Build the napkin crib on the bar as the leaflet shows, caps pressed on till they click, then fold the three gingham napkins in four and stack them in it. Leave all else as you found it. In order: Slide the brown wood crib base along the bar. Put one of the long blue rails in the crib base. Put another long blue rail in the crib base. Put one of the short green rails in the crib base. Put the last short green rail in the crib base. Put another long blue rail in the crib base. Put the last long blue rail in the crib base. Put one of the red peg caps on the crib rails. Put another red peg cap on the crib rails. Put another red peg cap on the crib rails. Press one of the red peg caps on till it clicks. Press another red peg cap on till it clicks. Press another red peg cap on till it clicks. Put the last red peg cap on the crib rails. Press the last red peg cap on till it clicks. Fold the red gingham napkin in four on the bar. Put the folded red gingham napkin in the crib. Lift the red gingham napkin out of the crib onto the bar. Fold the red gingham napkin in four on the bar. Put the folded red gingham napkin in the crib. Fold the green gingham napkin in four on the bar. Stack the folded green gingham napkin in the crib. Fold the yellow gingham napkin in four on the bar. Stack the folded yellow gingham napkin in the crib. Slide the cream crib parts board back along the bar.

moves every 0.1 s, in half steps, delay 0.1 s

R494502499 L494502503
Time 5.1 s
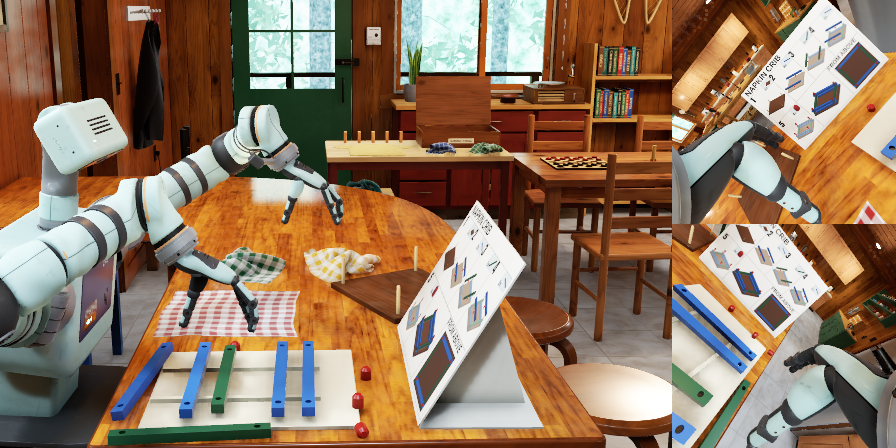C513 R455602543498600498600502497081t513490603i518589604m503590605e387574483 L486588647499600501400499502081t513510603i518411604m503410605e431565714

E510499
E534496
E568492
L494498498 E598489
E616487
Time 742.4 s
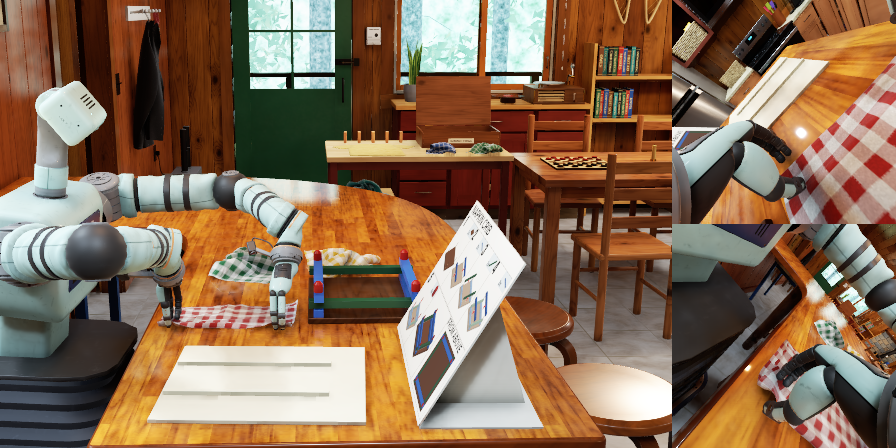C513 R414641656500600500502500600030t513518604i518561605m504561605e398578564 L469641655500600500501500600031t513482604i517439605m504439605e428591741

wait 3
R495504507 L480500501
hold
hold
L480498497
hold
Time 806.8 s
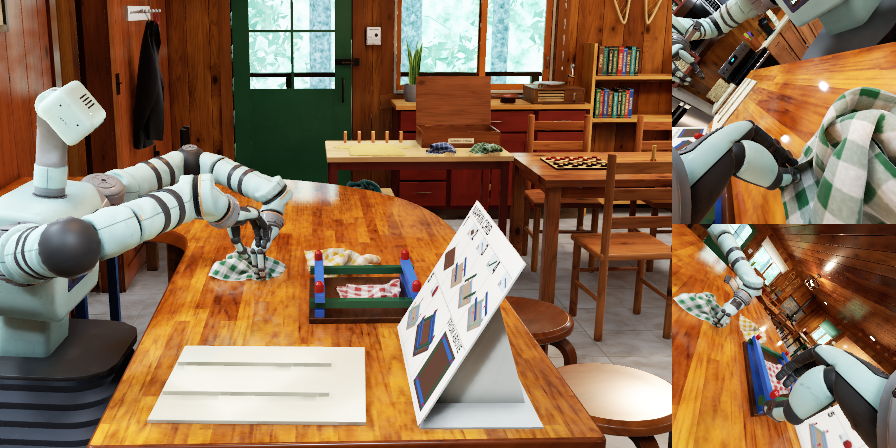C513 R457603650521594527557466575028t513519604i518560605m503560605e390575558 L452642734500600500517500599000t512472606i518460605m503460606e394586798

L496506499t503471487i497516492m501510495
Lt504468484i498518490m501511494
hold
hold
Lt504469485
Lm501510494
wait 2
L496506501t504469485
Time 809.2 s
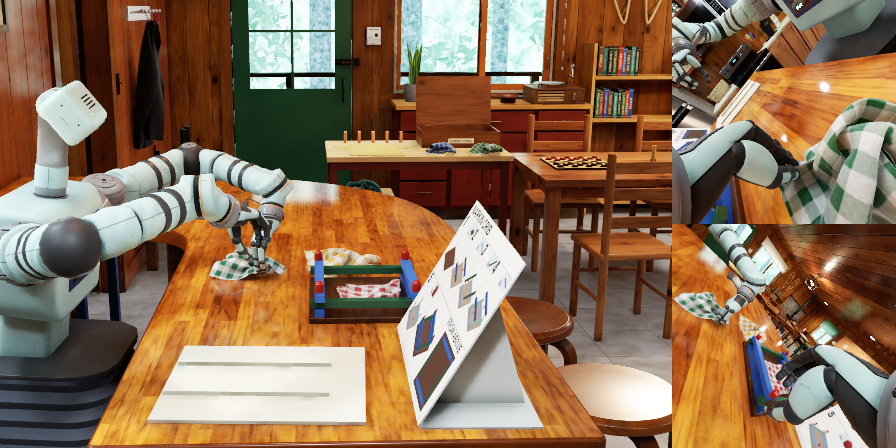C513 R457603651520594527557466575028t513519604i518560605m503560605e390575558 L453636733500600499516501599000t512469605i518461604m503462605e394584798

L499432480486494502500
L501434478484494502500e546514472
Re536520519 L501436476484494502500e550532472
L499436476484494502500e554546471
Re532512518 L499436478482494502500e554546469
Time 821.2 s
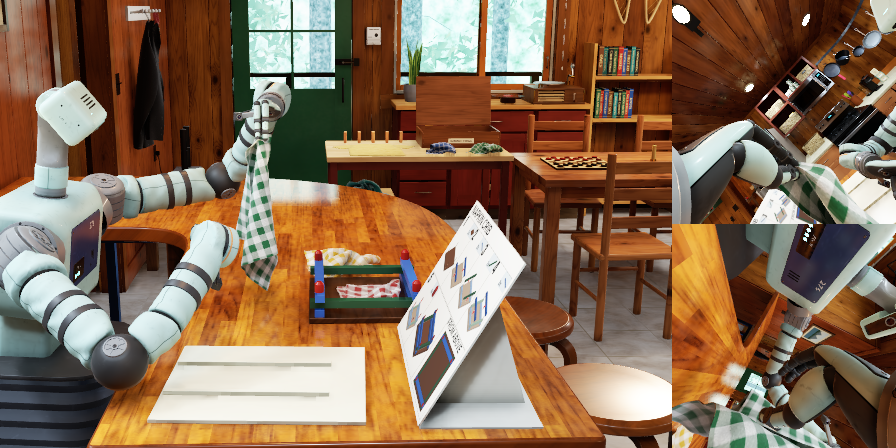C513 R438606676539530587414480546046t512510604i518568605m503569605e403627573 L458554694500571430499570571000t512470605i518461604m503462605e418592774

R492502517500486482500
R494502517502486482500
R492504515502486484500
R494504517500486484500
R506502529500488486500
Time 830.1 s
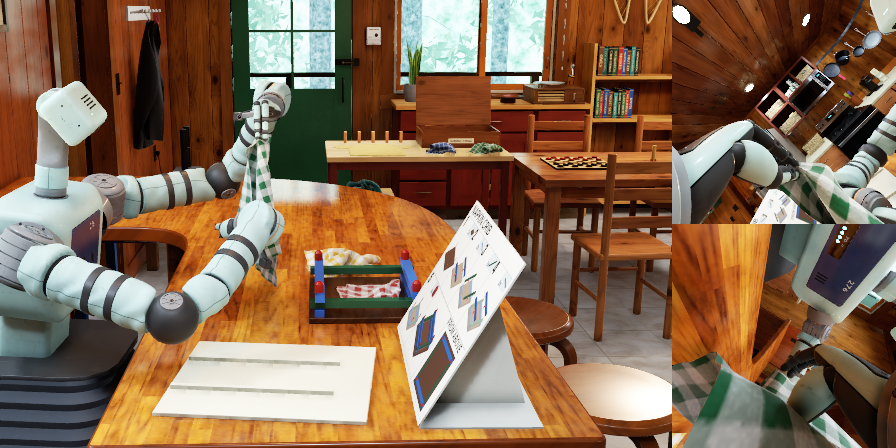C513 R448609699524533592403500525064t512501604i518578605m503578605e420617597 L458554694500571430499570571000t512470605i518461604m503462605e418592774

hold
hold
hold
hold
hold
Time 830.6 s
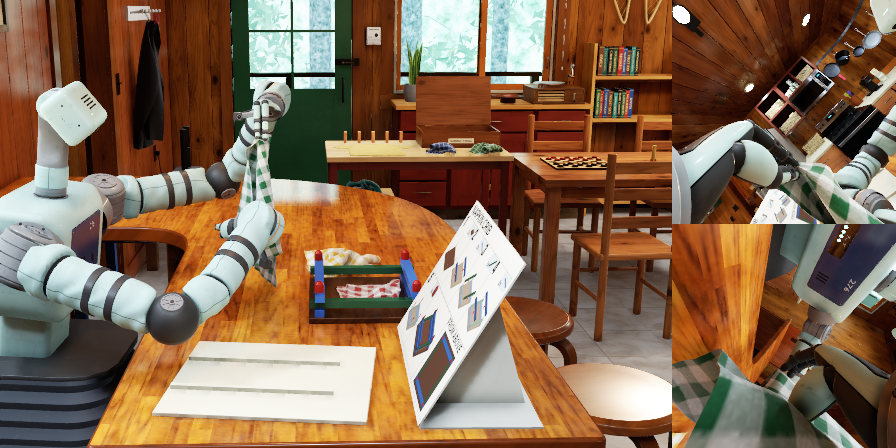C513 R448609700524533591403500525064t512501604i518578605m503578605e420617597 L458554694500571430499570571000t512470605i518461604m503462605e418592774

hold
hold
hold
hold
hold
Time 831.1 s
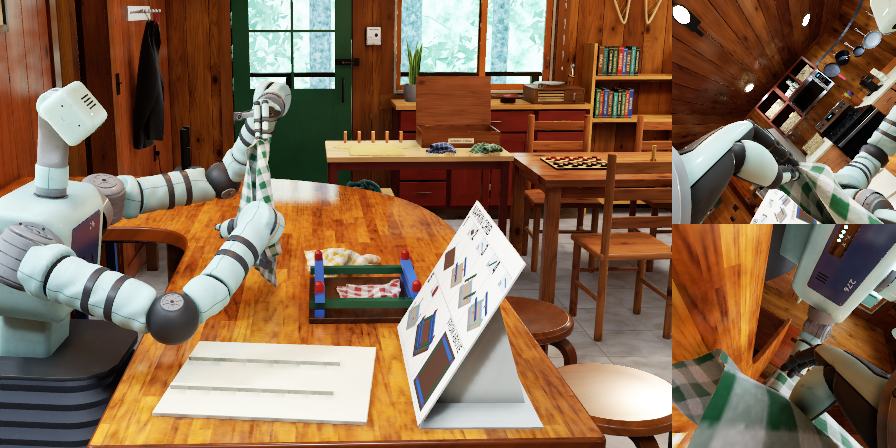C513 R448609700524533591403500525064t512501604i518578605m503578605e420617597 L458554694500571430499570571000t512470605i518461604m503462605e418592774

hold
Rt500504500i500497500m500497500
Rt500506500i500495500m500495500
Rm500495500
Rt500505500i500495500m500495500
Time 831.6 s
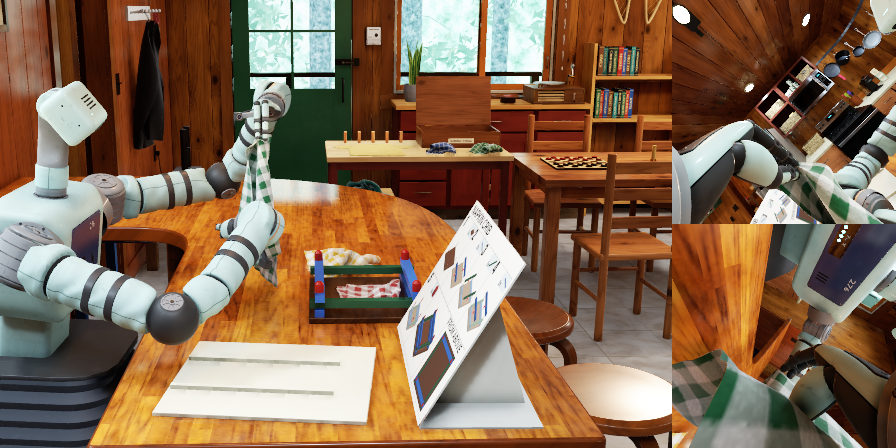C513 R448609700524533591403500525059t512504604i518575605m503575605e420617597 L458554694500571430499570571000t512470605i518461604m503462605e418592774

Rt500505500i500495500m500495500
Rt500505500i500495500m500495500
Rt500505500i500495500m500495500
Rt500504500i500495500m500495500
Rt500504500i500495500m500495500
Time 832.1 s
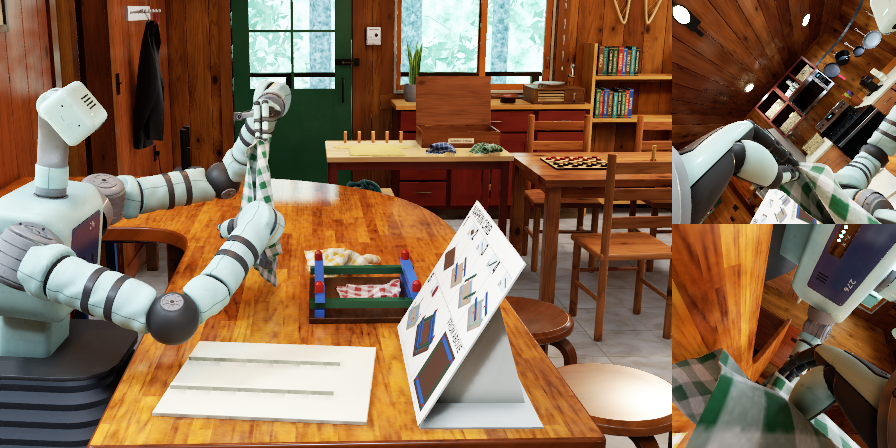C513 R448609700524533591403500525044t513511604i518568605m503568605e420617597 L458554694500571430499570571000t512470605i518461604m503462605e418592774

Rt500504500i500495500m500495500
Rt500504500i500495500m500495500
Rt500504500i500495500m500495500
Rt500504500i500495500m500495500
Rt500504500i500495500m500495500
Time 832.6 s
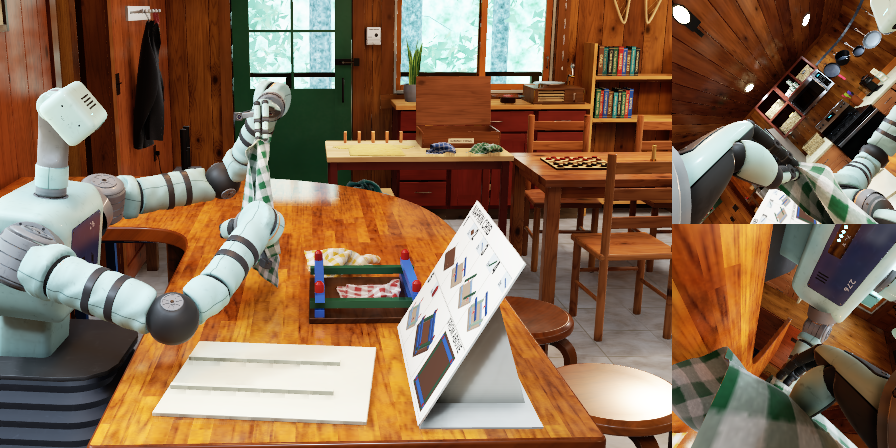C513 R448609700524533591403500525031t513516604i518560605m504560605e420617597 L458554694500571430499570571000t512470605i518461604m503462605e418592774

Rt500504500i500495500m500495500
Rt500504500i500495500m500495500
Rt500504500i500494500m500495500
Rt500504500i500494500m500495500
Rt500504500i500494500m500495500
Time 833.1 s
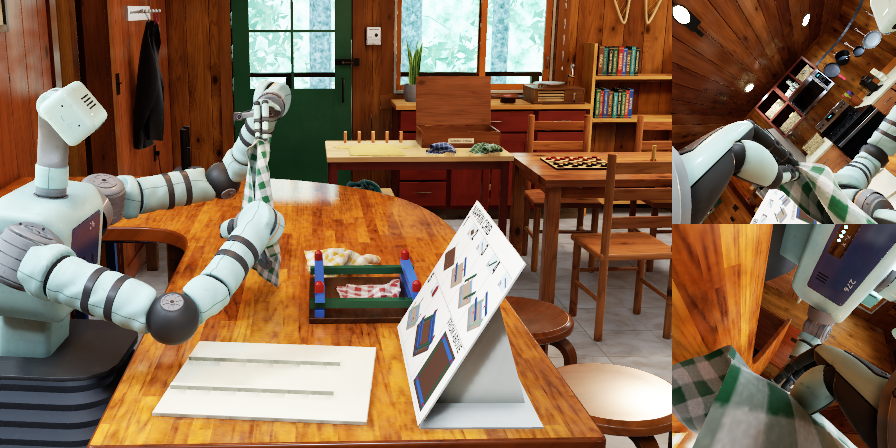C513 R448609700524533591403500525018t513522604i518553606m504553605e420617597 L458554694500571430499570571000t512470605i518461604m503462605e418592774

Rt500505500i500494500m500495500
Rt500505500i500494500m500495500
Rt500505500i500494499m500495500
Rt500505500i500493499m500494500
Rt500505500m500494500
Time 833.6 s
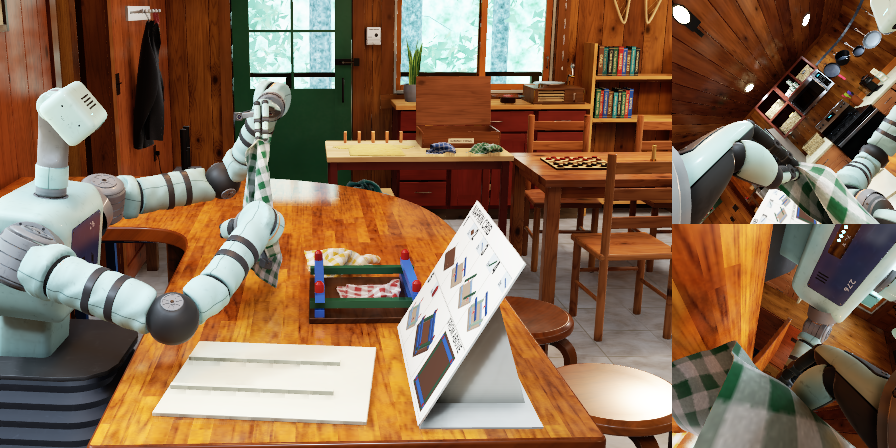C513 R448609700524533591403500525004t513528605i518544606m504545606e420617597 L458554694500571430499570571000t512470605i518461604m503462605e418592774

Rt500505500i500496499m500494500
Rt500507499m500495499
Rt500508498i499497499
Rt501520493i498489495m501492496
Rt503529487i497482491m501489493
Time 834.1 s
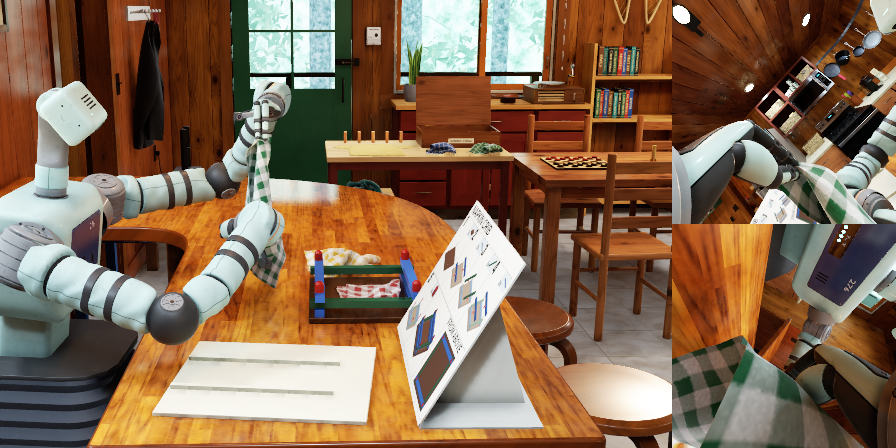C513 R448609700524533591403500525000t513530606i519542605m503541607e420617597 L458554694500571430499570571000t512470605i518461604m503462605e418592774

Rt503533484i496480489m501487492
Ri495482490
hold
Ri497481490
hold
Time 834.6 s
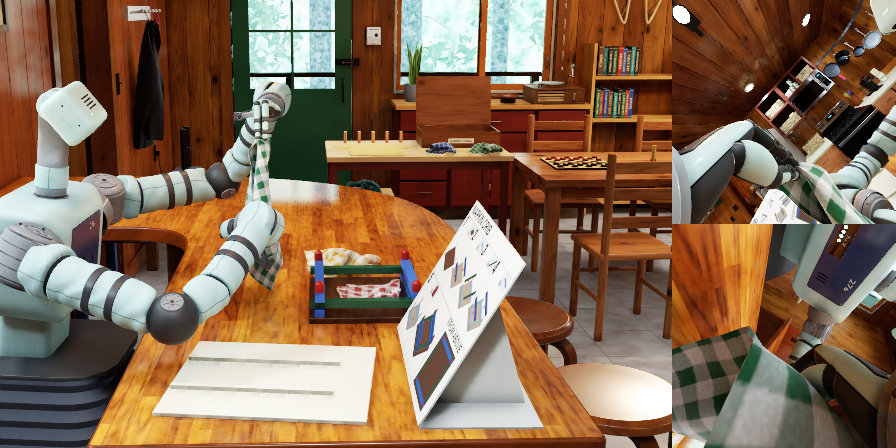C513 R448609700524533592403500525000t513531605i518540605m504539606e420617597 L458554694500571430499570571000t512470605i518461604m503462605e418592774

Rm501490494
hold
hold
hold
hold
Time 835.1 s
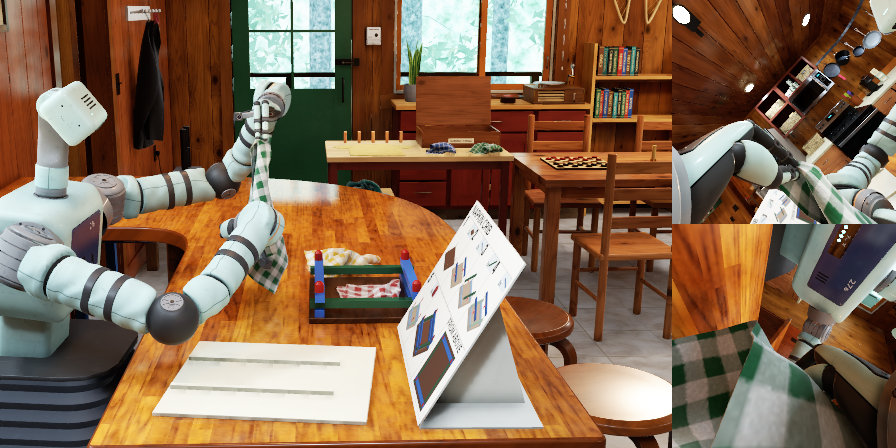C513 R448609699524533591403500525000t511534605i518538604m503537605e420617597 L458554694500571430499570571000t512470605i518461604m503462605e418592774

hold
hold
hold
hold
hold
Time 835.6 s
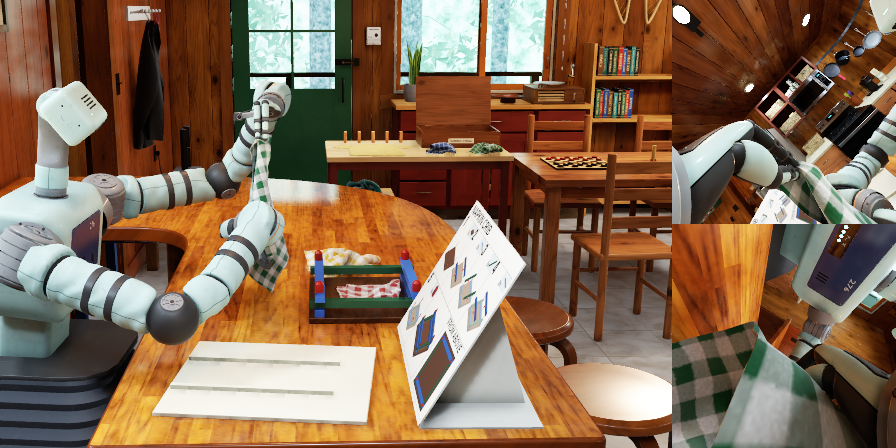C513 R448609699524533591403500525000t511534605i518538604m503537605e420617597 L458554694500571430499570571000t512470605i518461604m503462605e418592774

hold
hold
hold
hold
hold
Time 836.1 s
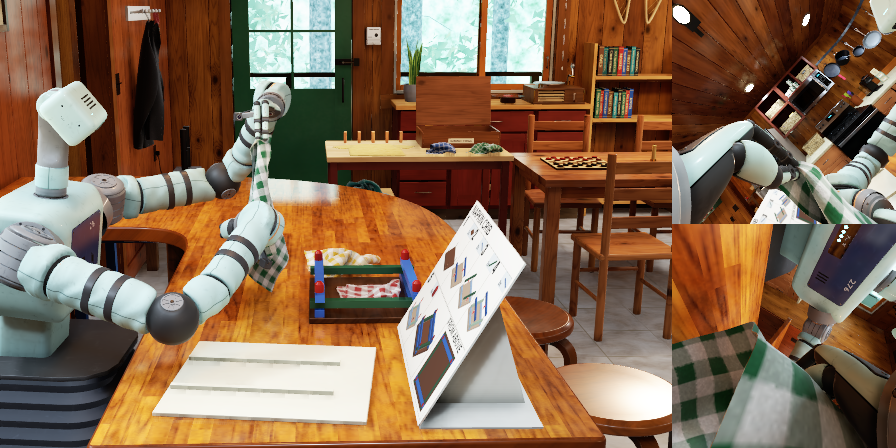C513 R448609700524533591403500525000t511534605i518538604m503537605e420617597 L458554694500571430499570571000t512470605i518461604m503462605e418592774

hold
hold
hold
R494496499498502502500
R490492499497504506500e505504523 L496498499502500498500
R486488496495508507500e505506523 L496496499504500499500
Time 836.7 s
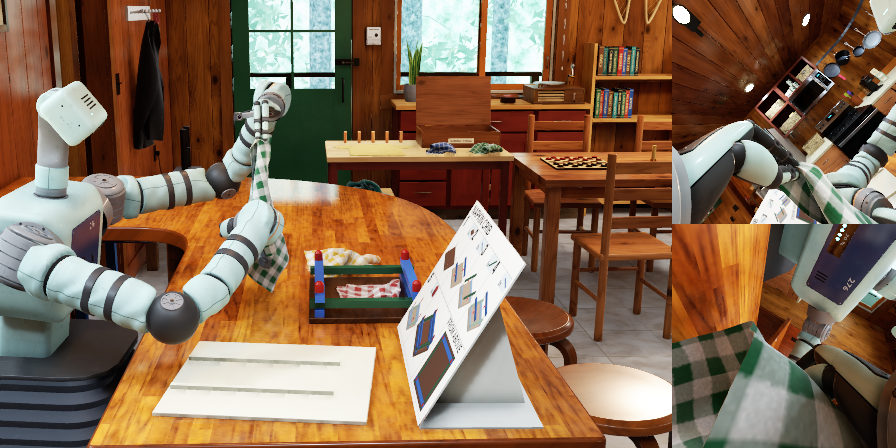C513 R447608699524534591403499526000t511534605i518538604m503538605e420617597 L458554694500571430499570571000t512470605i518461604m503462605e418592774

R486486496495510507500e504502519 L496496498504498501500
R486486496495510509500 L496496498504498501500
R486486496493508509500 L498496500504500499500
R486486496493508509500 L498496500504500499500
R486484496495510509500 L498496498506500501500
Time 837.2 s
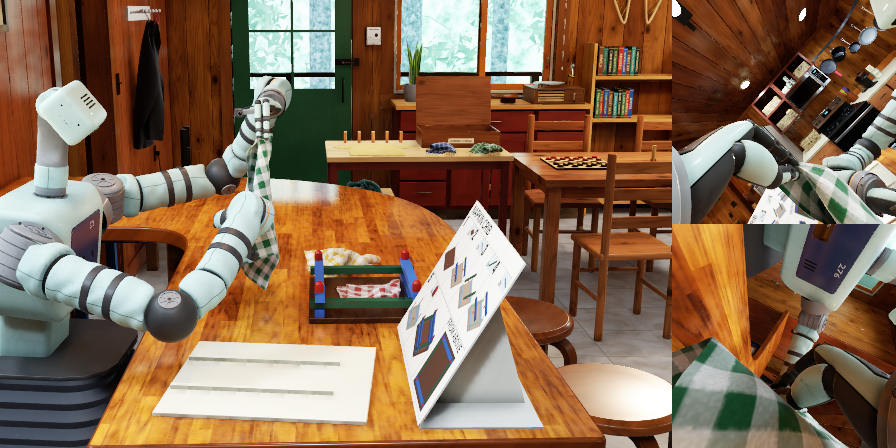C513 R445604698528541587406492534000t511534605i518538604m503537605e420616595 L459553694501574433499567574000t512469605i518461604m503462605e418590773

R486484496495510511500 L498496498506500501500
R486484496495510511500 L496496498504500499500
R486484496495510509500 L496496499504498499500
R486484496493510509500 L496498499504498499500
R486486498495508507500 L496498499504500501500
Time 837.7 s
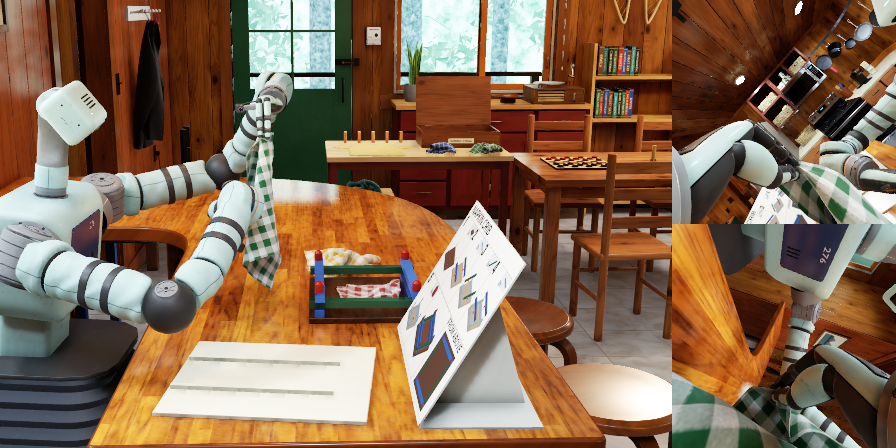C513 R442600697532548582411485543000t511534605i518538604m503538605e420610592 L459553694501578437499563578000t512469605i518461604m503462605e418586772

R488490498495506505500 L496498498504500501500
R492494497495504505500 L496496498
R492494499498504504500
hold
L494500499500500498500
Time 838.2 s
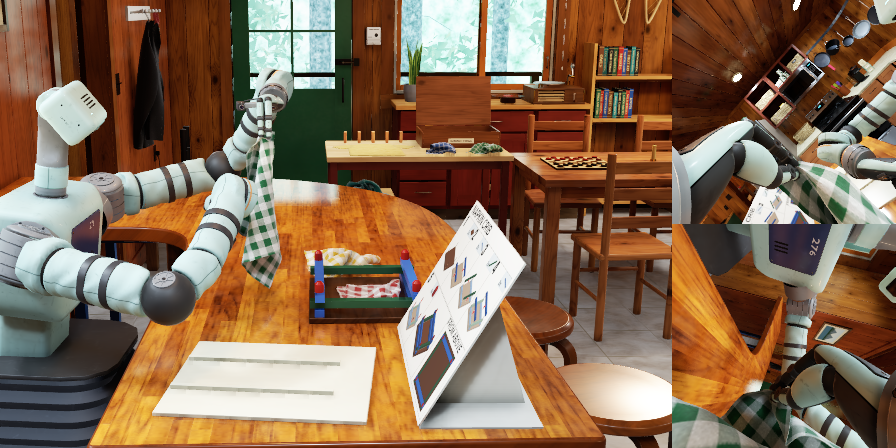C513 R441598697533552579414482548000t511534605i518538604m503538605e420606590 L460552694500579439499561579000t512469605i518461604m503462605e419585771

R496500499
L494498499500500500500
hold
hold
hold
hold
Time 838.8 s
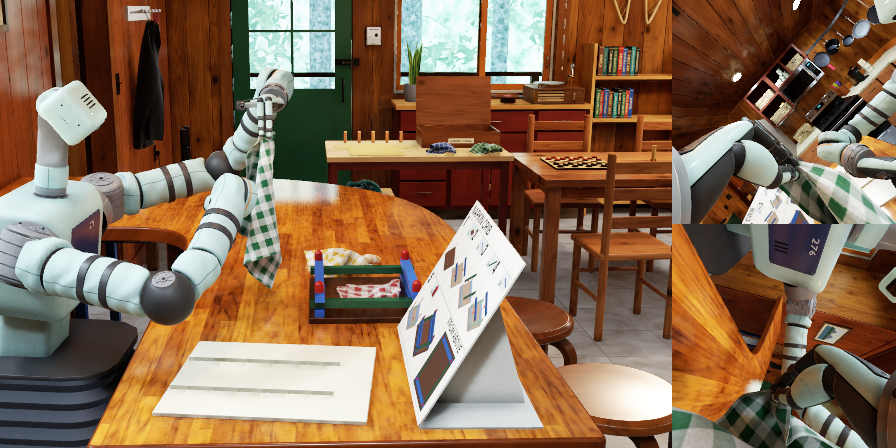C513 R441598697533552579414482548000t511534605i518538604m503538605e420606590 L460552694500580439499561580000t512469605i518461604m503462605e419584771

R492496499498504504500 L494502499502500498500
R486492498495506507500 L494504497
R482488500495510509500 L495504495504500499500
R480486499493512511500 L497504496506502499500
R480484497493512511500 L497506496508502499500
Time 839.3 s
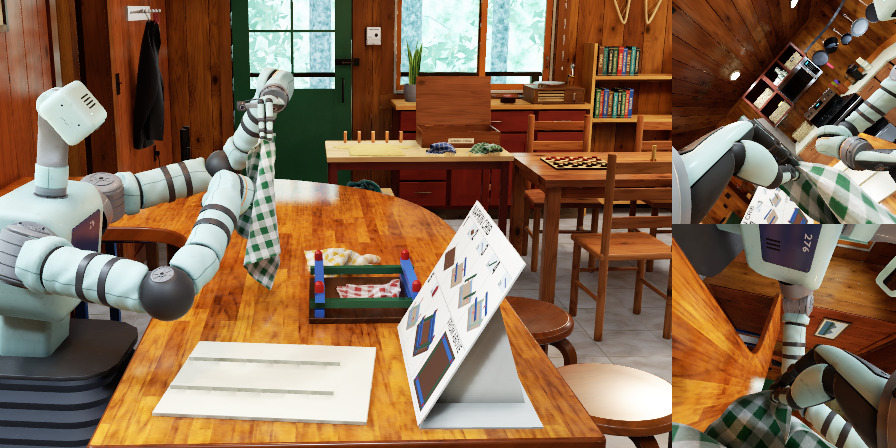C513 R439597696533556576417479552000t511534605i518538604m503538605e419603589 L460553693501581441499559581000t512469605i518461604m503462605e419584771

R478484497492512513500 L497506496508500499500
R478486499492514513500 L497506496506500499500
R478484499492512513500 L497508496506500499500
R480484499492512513500 L497508496508500499500
R478486499492512513500 L495506495508502497500
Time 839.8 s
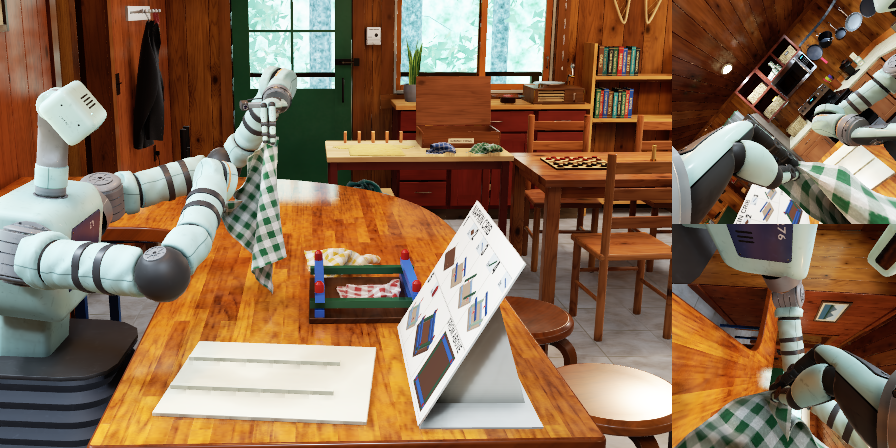C513 R435593695534565568426474562000t511534605i518538604m503538605e418593586 L462556693500585447499553585000t512469605i518461604m503462605e419582769

R478484497492514513500 L493506495508502497500
R478484499492514513500 L495508493508502499500
R478484499491512511500 L493508493506502499500
R480486499490512513500e503484510 L493510493506502497500
R480486501492512513500 L493512493508502497500
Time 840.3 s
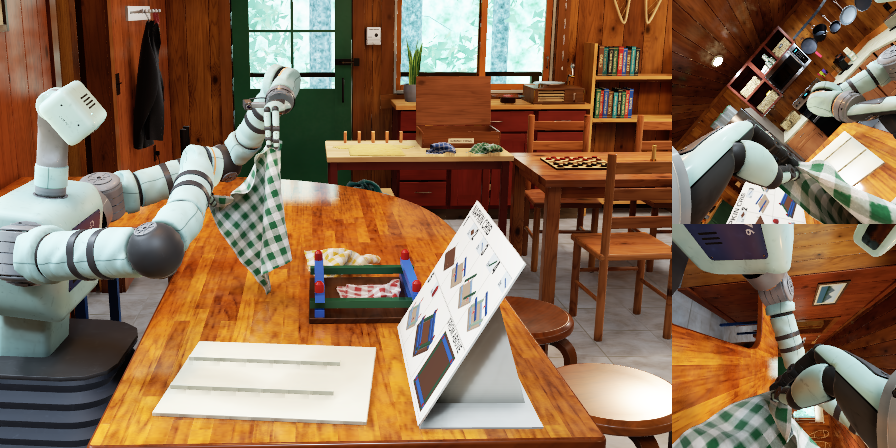C513 R430589694533574558438470573000t511535605i518539604m503538605e416582585 L464558693500588453499547588000t512469605i518461604m503462605e420580767

R480488501492512513500 L491514493508502497500
R482488500492512513500 L491512493508502497500
R482488502493514511500 L491514493508502497500
R480488501493514511500 L491514493509502495500
R480488501492512513500 L491514493509502495500
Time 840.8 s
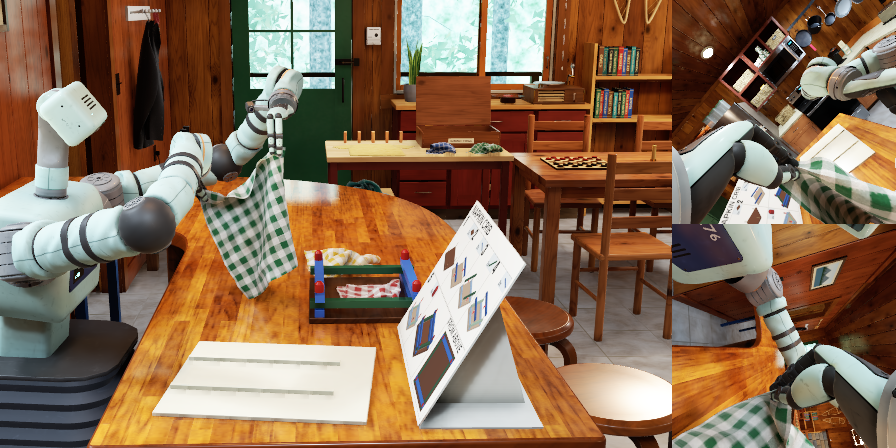C513 R426586694529582549451469581000t511535604i518539604m503538605e413572584 L465561692500591459499541591000t512469605i518461605m503462605e420579766

R482488502492512513500 L491514493506504497500
R482488502492512513500 L491514491506504497500
R482488502492512513500 L489516491508504497500
R482488502493512511500 L489516491508504497500
R480488499493512511500 L489514491508504497500
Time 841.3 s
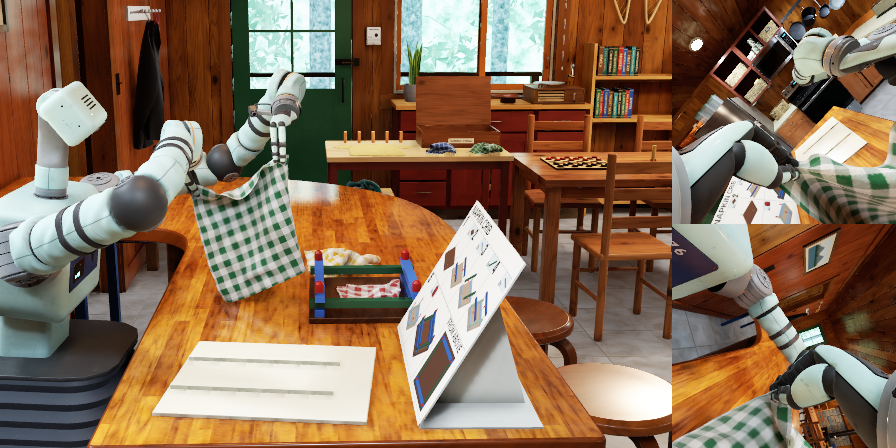C513 R422583694523589540464470588000t511535604i518539604m503538605e410563585 L467566692500594465500535594000t512469605i518461605m503462605e421579764

R480488499492512513500 L487514490509504495500
R482488500492514513500 L487516490509504495500
R486490502492514513500 L487516490508504497500
R486492502492512513500 L487516490508504497500
R488494500492512513500 L487516490509504495500
